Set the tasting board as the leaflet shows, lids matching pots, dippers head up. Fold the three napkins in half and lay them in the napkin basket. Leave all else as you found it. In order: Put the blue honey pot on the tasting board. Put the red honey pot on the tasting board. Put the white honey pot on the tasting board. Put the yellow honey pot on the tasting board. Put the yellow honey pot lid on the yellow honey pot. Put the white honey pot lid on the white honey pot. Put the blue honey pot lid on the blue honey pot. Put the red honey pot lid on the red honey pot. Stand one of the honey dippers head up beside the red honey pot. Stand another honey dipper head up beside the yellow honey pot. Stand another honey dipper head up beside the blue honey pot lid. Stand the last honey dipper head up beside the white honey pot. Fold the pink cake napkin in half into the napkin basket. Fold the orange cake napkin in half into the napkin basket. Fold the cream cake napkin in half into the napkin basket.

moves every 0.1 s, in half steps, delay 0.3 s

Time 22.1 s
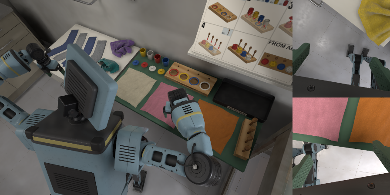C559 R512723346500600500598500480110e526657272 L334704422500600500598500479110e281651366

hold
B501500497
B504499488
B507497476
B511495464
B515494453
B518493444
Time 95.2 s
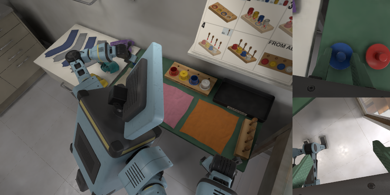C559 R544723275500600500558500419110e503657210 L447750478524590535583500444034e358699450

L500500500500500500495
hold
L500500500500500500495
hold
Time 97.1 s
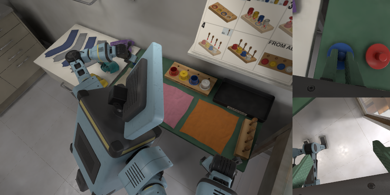C559 R544723275500600500558500419110e503657210 L447748478524591535583500444014e358699450

L555478445500502500500
Re500500500 L561484445500504500500e567488531
L565488445500506500500
L565488447500508500500
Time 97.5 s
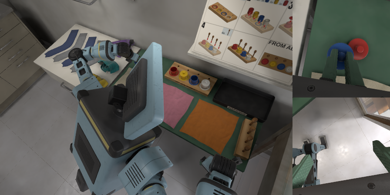C559 R544723275500600500558499419110e503657210 L457740467524591535582500443014e368698455

L563492447498508500500
L563490447500508500500
L565490447500508500500
L567490447500508500500e588482508
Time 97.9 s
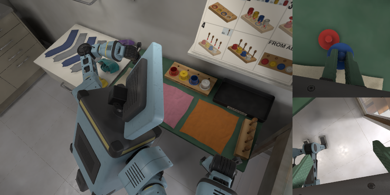C559 R544723275500600500558499419110e503657210 L469738457525591534580500440014e384696461

L565490447500508500500
L563490449500508498500
L565490449500506498500
L567492449500508500500
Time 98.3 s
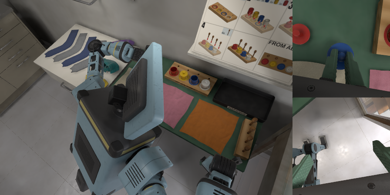C559 R544723275500600499558499419110e503657210 L483736446527591532576500435014e403693463

L567494449500510500500
L567496451500510500500e580488480
L569496453500512498500e576486476
L571496453500514498500
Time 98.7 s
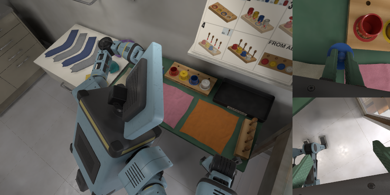C559 R544723275500600499558499419110e503657210 L497734435529591531572500431014e421692461

L569500453500512500500
L569500453500512500500
L571498455500512500500
L573498462500512498500
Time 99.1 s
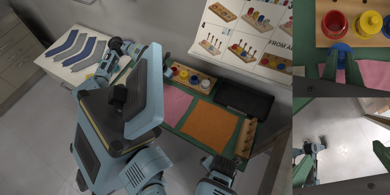C559 R544723275500600500558499419110e503657210 L512733424532591528566500425014e437690455

L575498470500510498500e557496463
L578500484500510500500e551492463
L576500496500508500500
L564500517
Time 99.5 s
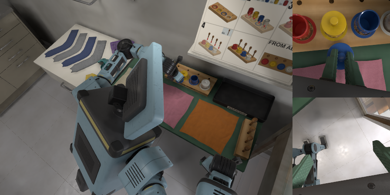C559 R544723275500600500558499419110e503657210 L528733415534591525559500420014e451690448

L553502531
L539500533
L527500525
L514500516
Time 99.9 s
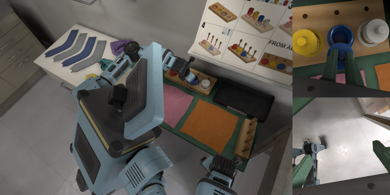C559 R544724274500600500558499419110e503657210 L543733416534591523556500417014e459690441

hold
hold
hold
L498502500
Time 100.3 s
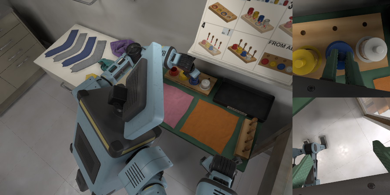C559 R544723275500600500558500419110e503657210 L548734421535591523556500417014e460691440

L498504500
L498506498
L500508498
L500508500
L500508500
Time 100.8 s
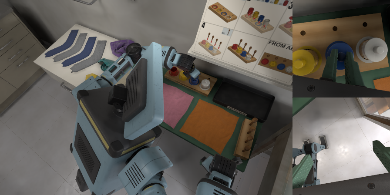C559 R544723275500600500558500419110e503657210 L548734421535591523556500417014e460691441

L500506500
L500506500
L500508500
L500508500
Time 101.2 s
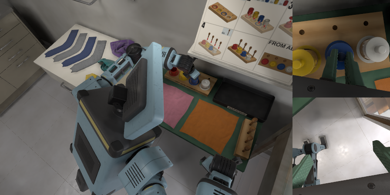C559 R544723275500600500558500419110e503657210 L548736420535591523556500417014e460692441

L500508500
L500512500
L500500500
hold
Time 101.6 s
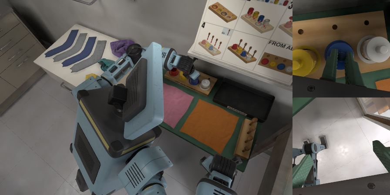C559 R544723275500600500558500419110e503657210 L548737420535591523556500417014e460693441

hold
hold
hold
hold
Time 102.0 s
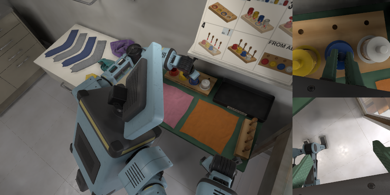C559 R544724275500600500558500419110e503657210 L548737420535591523556500417014e460693441

L500500500500500500520
hold
hold
hold
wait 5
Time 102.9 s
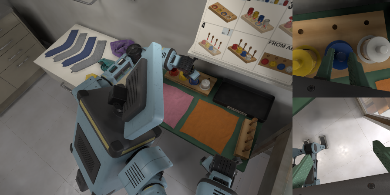C559 R544723275500600500558500419110e503657210 L548737420535591523556500417034e460693441

L494494496
L486488492
L474482485
L466482477
L474486483
hold
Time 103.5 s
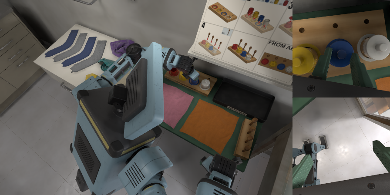C559 R544723275500600500558500419110e503657210 L546735419535591523556500417034e458692442

hold
hold
L476502504500498500500
L450502509500494500500
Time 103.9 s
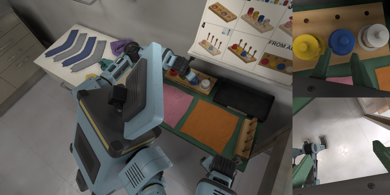C559 R544723275500600500558500419110e503657210 L541733416535591523556500417034e457691443

L424502518500490500500e449494537
L410504524500488500500
L407504540500488500500
L409504552500486500500
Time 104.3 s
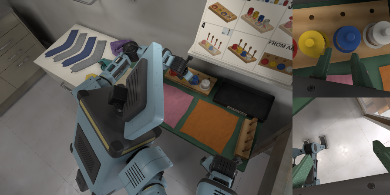C559 R544723275500600500558500419110e503657210 L534733418535591525558500419034e450691448

L411504560500486502500
L413504560500486502500e411504534
L413504560500486502500e407498528
L413504560500486500500
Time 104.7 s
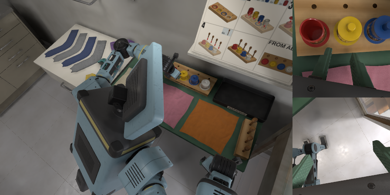C559 R544723275500600500558500419110e503657210 L515734427532590528566500425034e433692457

L417508562498486500500
L421514566498488502500
L423514568500488502500
L423516570500488500500
